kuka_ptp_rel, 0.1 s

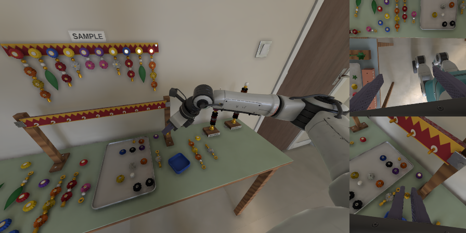R joints 88 59 -85 113 -105 60 -153, 550 -186 152, 51 31 -80, 52 -85 0, 16. L joints 1 129 44 116 -34 103 -132, 260 267 378, 0 0 -100, 0 -100 0, 128. Torso joints 302. Head -26 33. Camera 150 -38 511, 75 -36 -55, -43 -90 0

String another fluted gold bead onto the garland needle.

R: PTP_REL {A1 1.91, A2 1.76, A3 0.03, A4 0.28, A5 0.27, A6 1.89, A7 2.28}
R: GRIP(14.4)
L: PTP_REL {A1 0.01, A2 -0.23, A3 -0.13, A4 0.52, A5 -0.17, A6 -0.32, A7 0.17}
SET_torso({t1 2.7})
